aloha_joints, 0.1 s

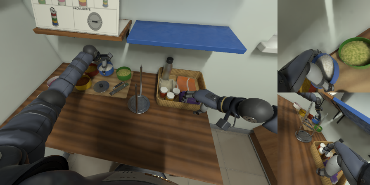R joints 60 80 -76 135 57 -33 24, 427 -196 148, 18 17 -97, 72 65 24, 59, tips 15 10 125, 24 84 126, 7 84 126, -10 40 66, -21 39 60. L joints 53 32 -36 61 40 -63 12, 721 332 75, 0 1 -100, -100 0 0, 96, tips 16 13 121, 21 -107 122, 4 -107 125, -13 -105 122, -28 -107 100. Torso joints 693. Base. Head 8 52. Camera 125 11 597, 61 9 -79, 14 -99 0
[0.933, 0.552, -0.633, 1.061, 0.693, -1.092, 0.210, 1.00, 0.016, 0.013, 0.121, 0.021, -0.107, 0.122, 0.004, -0.107, 0.125, -0.013, -0.105, 0.122, -0.028, -0.107, 0.100, 1.040, 1.404, -1.332, 2.358, 0.988, -0.577, 0.417, 0.62, 0.015, 0.010, 0.125, 0.024, 0.084, 0.126, 0.007, 0.084, 0.126, -0.010, 0.040, 0.066, -0.021, 0.039, 0.060, 0.693, 0.000, 0.000, 0.000, 0.140, 0.908]

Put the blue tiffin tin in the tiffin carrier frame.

[0.934, 0.556, -0.632, 1.070, 0.693, -1.100, 0.213, 0.95, 0.012, 0.001, 0.123, 0.020, -0.099, 0.124, 0.005, -0.091, 0.127, -0.012, -0.099, 0.124, -0.028, -0.107, 0.100, 1.039, 1.406, -1.332, 2.359, 0.986, -0.576, 0.418, 0.62, 0.015, 0.010, 0.125, 0.024, 0.084, 0.126, 0.007, 0.084, 0.126, -0.010, 0.040, 0.067, -0.021, 0.040, 0.059, 0.693, 0.000, 0.000, 0.000, 0.142, 0.908]
